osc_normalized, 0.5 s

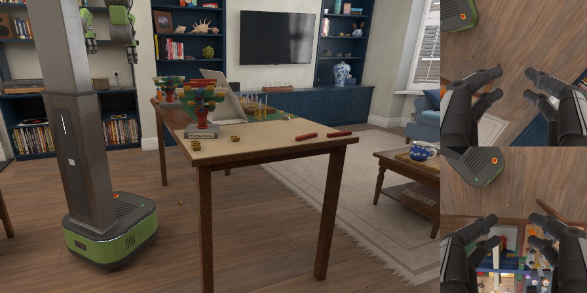R 439 122 1129, 0 0 -100, 61 79 0, 43, tips 18 -29 147, 18 29 147, -18 29 146, -18 -29 147. L 481 578 1197, 0 -1 -100, 27 96 -1, 30, tips 18 23 146, 18 -23 146, -18 -23 147, -18 23 147. Base. Camera -911 -1266 1158, 83 45 -33, 47 -88 -1

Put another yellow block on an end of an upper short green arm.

[0.003, -0.016, 0.000, 0.000, 0.000, 0.000, 0.33, 0.000, 0.000, 0.000, 0.000, 0.000, 0.000, 0.000, 0.000, 0.000, 0.000, 0.000, 0.000, 0.004, -0.017, 0.006, 0.000, 0.000, 0.000, 0.52, 0.000, 0.000, 0.000, 0.000, 0.000, 0.000, 0.000, 0.000, 0.000, 0.000, 0.000, 0.000, 0.018, 0.088, 0.072]
